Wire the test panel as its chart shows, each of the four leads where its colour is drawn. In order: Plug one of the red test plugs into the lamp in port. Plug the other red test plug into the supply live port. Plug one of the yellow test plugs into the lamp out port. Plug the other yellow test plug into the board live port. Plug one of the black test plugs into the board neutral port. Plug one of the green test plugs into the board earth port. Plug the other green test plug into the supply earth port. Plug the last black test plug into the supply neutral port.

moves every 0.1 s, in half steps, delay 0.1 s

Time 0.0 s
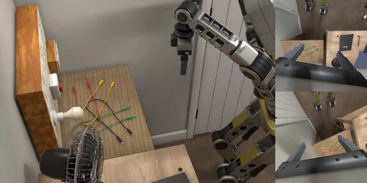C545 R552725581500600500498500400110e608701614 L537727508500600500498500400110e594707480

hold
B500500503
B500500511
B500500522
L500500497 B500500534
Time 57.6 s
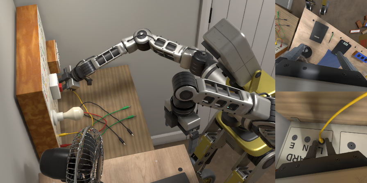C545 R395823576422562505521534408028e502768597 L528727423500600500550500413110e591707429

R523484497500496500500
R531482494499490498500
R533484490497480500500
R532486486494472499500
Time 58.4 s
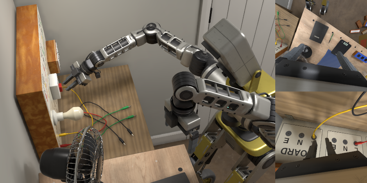C545 R408817570425563479548529417028e513768609 L528727423500600500550500413110e591707429

R553496454495464496500
R558498451495462496500
R562502445496462495500
R563502441496464495500
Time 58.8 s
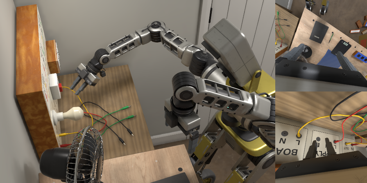C545 R420816560436564457570524432028e519769614 L528727423500600500550500413110e591707429

R564502439496464495500
R567502439496464495500
R567506436498462494500
R567506436498462494500
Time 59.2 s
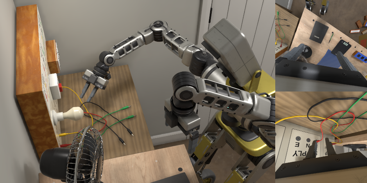C545 R434817546452564440586520453028e521770616 L528727423500600500550500413110e591707429

R567506436497464492500
R565508437497464492500
R562508440498464494500e483492488
R561510441498464494500e478488484 Le505494496
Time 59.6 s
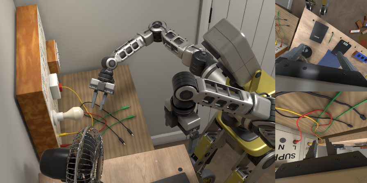C545 R449818533474565428596515478028e520770615 L528727423500600500550500413110e591707429

R558510443500464493500
R554510449501464494500
R549512455501464494500
R544512459500464493500
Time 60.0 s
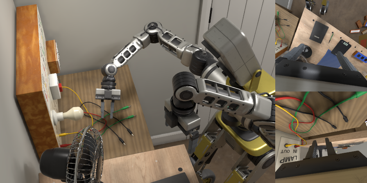C545 R461821521497565424599510505028e515768611 L528727423500600500550500413110e591706428

R538514464500464493500
R531514469502464493500e464494460 Le500502500
R525514476502464493500e464492457
R519514483502464496500
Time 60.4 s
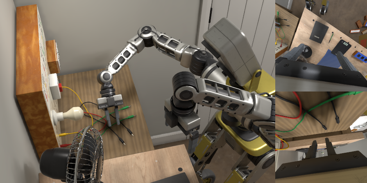C545 R469824513521566427595505532028e507767603 L528727423500600500550500413110e591706428

R514518489504466495500
R508520494504468495500
R503516498502476496500
R502512499500486497500
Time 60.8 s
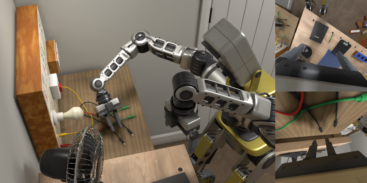C545 R471827511541566437584501555028e500768593 L528727423500600500550500413110e591707429

R503506500502494499500
hold
R500500500
hold
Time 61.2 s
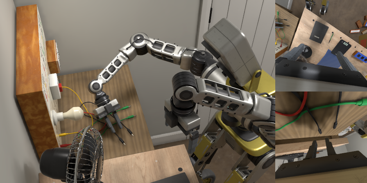C545 R472829511544566439581500558028e499769590 L528727423500600500550500413110e591707429

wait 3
R504510495
R509522488
R514534482
R516542478
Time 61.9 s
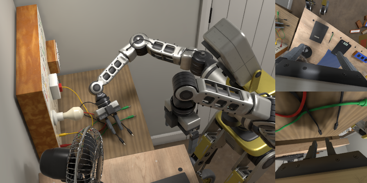C545 R473831510544566439581500558028e498770590 L528727423500600500550500413110e591707429

R512538483e496526491
R507528490 Le500500503
R504518495
R502510496
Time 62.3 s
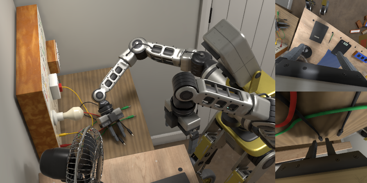C545 R475839506544566439581500558028e497774588 L528727423500600500550500413110e591707429

R502508499
hold
hold
hold
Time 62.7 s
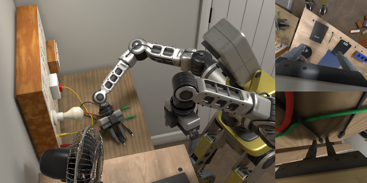C545 R476840506544566439581500558028e497774587 L528727423500600500550500413110e591707429

R500500500500500500472
hold
hold
hold
hold
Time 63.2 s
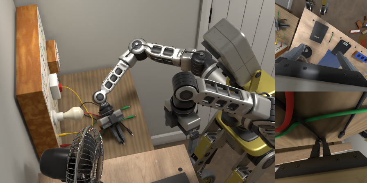C545 R476840506544566439581500558010e497774587 L528727423500600500550500413110e591707429

hold
R500492500
R498484501498502501500
R495472506498510501500
R490464510498518504500
R487462515496528505500
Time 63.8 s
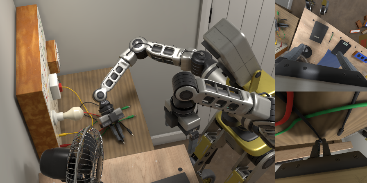C545 R475837506542566437583501555010e498773589 L528727423500600500550500413110e591707429

R480464523496534505500
R474468535496536508500
R466468544496536508500
R459470552498538507500
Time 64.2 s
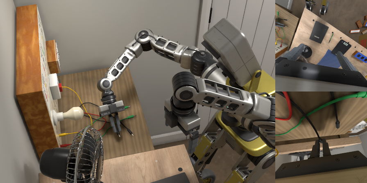C545 R471829512522566428594506534010e506770601 L528727423500600500550500413110e591707429

R452472559499538508500
R447474566499536508500
R442476572499536508500
R438478577500538507500
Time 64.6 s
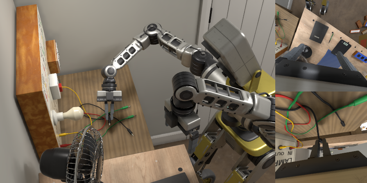C545 R461823524497565424599512507010e516770611 L528727423500600500550500413110e591707429

R436480581502538509500
R436482584502538509500
R433484587502538509500
R430486586503536508500
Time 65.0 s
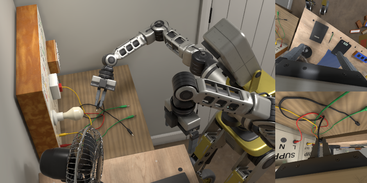C545 R447818542472564429596519478010e524770617 L528727423500600500550500413110e591707429

R430486586503536508500
R433488584503538508500
R434492581506538508500
R434494578506538508500
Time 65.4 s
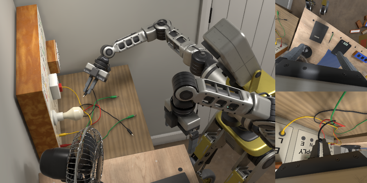C545 R432815561450563441585524453010e526770619 L528727423500600500550500413110e591707429

R437496573505538506500
R444500568505538506500
R448502560508538507500
R452504552508538507500
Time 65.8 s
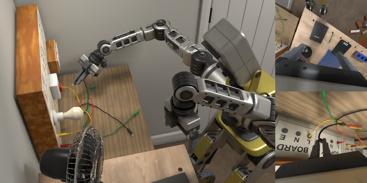C545 R418814577433562461567530433010e524770618 L528727423500600500550500413110e591707429

R457506546506538505500
R465510534507538502500
R471512527507538502500
R473510518508536504500e470494477 Le500500500
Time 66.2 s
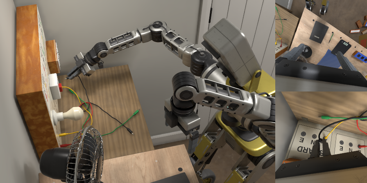C545 R409816586423562485545536418010e520770615 L528727423500600500550500413110e591707429

R474506509508534504500
R478498504505526504500
R488502501503518500500
R493500500
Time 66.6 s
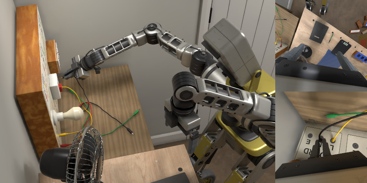C545 R404817589420560507524542412010e514769610 L528727423500600500550500413110e591707429

R497500500
hold
hold
hold
hold
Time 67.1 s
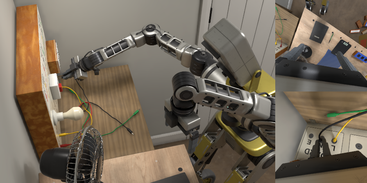C545 R403817589420560510521542412010e512769609 L528727423500600500550500413110e591707429

hold
R492512503501502502500
R482524506
R476528505
R476522505
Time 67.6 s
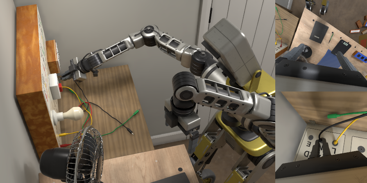C545 R400821590420559511519542412010e511770607 L528727423500600500550500413110e591707429

R478512501
R479502496
R479500496
R478500494
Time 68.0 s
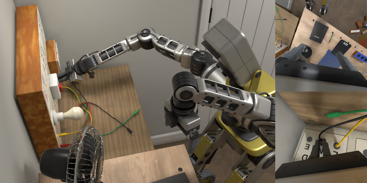C545 R395823590420559511520542412010e507771603 L528727423500600500550500413110e591707429

R476500495
R474500495
R471500495
R472500493
